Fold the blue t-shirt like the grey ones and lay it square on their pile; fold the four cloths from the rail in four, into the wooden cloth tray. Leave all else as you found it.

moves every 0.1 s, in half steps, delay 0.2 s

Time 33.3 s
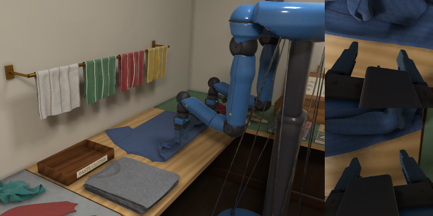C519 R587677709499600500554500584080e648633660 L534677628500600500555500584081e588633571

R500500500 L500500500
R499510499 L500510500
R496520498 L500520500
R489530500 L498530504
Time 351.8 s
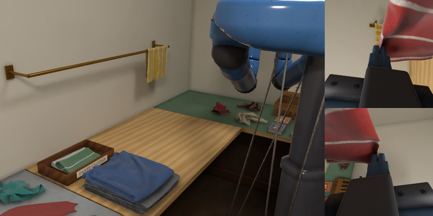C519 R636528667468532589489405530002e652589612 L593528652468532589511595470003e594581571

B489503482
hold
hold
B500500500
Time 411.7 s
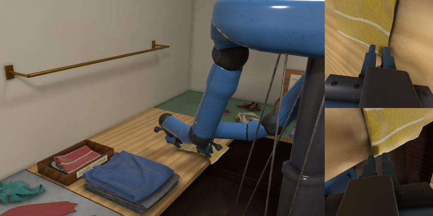C519 R568684600533580550544440567016e622619542 L531684626533580550456560433016e545623525

R533466524496464501500 L510466469494464503500
R539470527496464501500 L514468468496464501500
R540474528494464503500 L520474468496466501500
R541480530496464501500 L524482470496464501500
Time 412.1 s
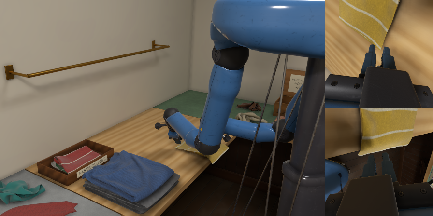C519 R572675602520582553528443577016e633624538 L531675619520582553472557423016e550627514

R538488530499464501500 L526490476499464501500
R534496531501466501500 L529496481501466501500
R533500535507466502500 L535500484504466502500
R534500537511466503500 L539500486510466502500
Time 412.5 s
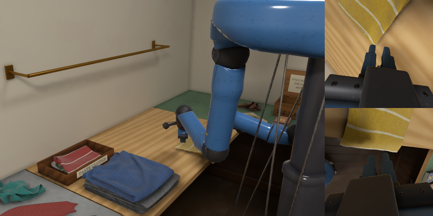C519 R581670609504584554507446584016e647628535 L535670612504584554494555416016e556629504

R534502537514466503500 L543502485511466503500
R532504538514466503500 L549504485511466503500
R532506538511466503500 L552504485513466502500
R531506537511466503500 L553506487513466502500
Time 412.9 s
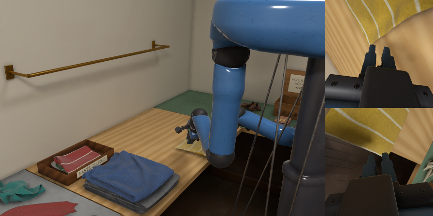C519 R588671617487580558486441579016e656629531 L544671609487580558514559421016e558630495

R527506535513466502500 L553510487511466503500
R524508532513466502500 L551510488511466503500
R522512526511466506500 L551512488513466505500
R520518522511466509500 L550518486511466506500
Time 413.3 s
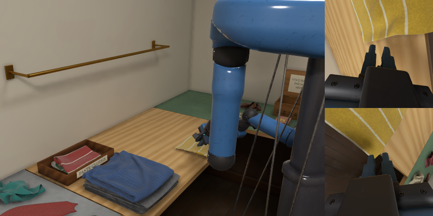C519 R595672625470575559468434568016e661630527 L556672605470574560531567433016e558630492

R516524520511466509500 L551524488510466507500
R515530519511466509500 L554530491508466509500
R513536518511466509500 L556536492508466509500
R511538515511468509500 L556538492510466507500
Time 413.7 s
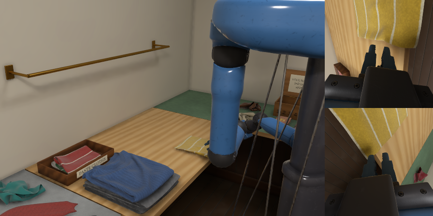C519 R599676630451568555456426552016e662630526 L567676603451567556543574449016e560629499

R508530512508474509500 L546534493508474506500
R505522506505482506500 L531524496504482504500
R501510501504490502500 L516512496501490501500
hold
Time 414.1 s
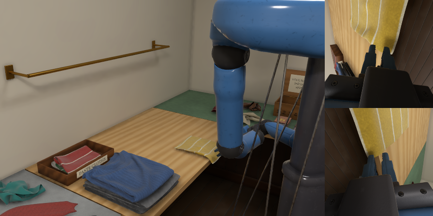C519 R602684634435560546452420536016e660629531 L579684601434559547548580465016e571627512

hold
L499500499
R500500500500500500540 L500502500500500500540
R497506500500500500540 L499504499500500500540
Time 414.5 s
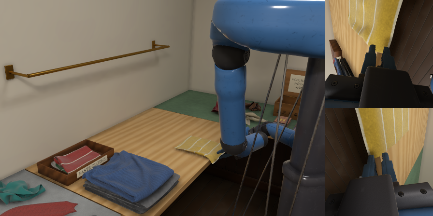C519 R602685634432558544451419532016e660629533 L581685601432559544549581468016e574626515

R496510498500500500540 L496508498500500500540
R492514500501498501540 L489514497501500501540
R489516502501498501540 L487518498501500501540
R487518504 L487518501501500501528
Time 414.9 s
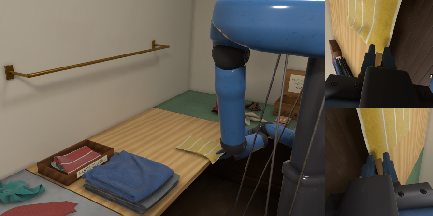C519 R602686634432559544451419532025e660629533 L580686600432559544549581468024e574626514

R487520504 L487518507
R486518508 L487518509
R484514509 L484516509
R484512509 L483514511
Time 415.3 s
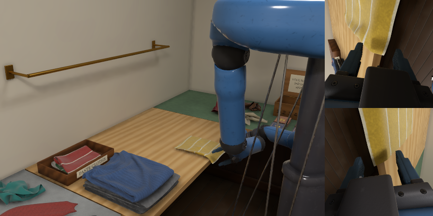C519 R599691635431558544451418531065e659629536 L577690601431557545548582469067e574626515

R483512511 L481510512
R478508515 L480508513
R477506513 L477506513
R481504512 L483504511
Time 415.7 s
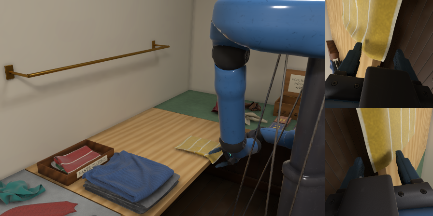C519 R595694637431558544451418531065e657628541 L573694603431557544548582469067e574625517

R488500508 L488500508
R496488504 L496488504
R501478499 L501476499
R506474495 L503474494
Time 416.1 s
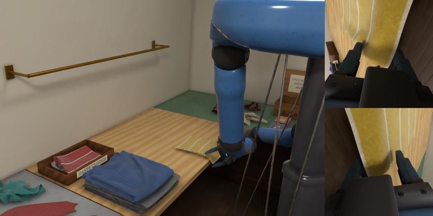C519 R591695640431558544451418531065e655627545 L569695606431557544548582469067e573625518

R506474495 L504476496
R504480496 L506480497
R503488497 L506486497
R503494500
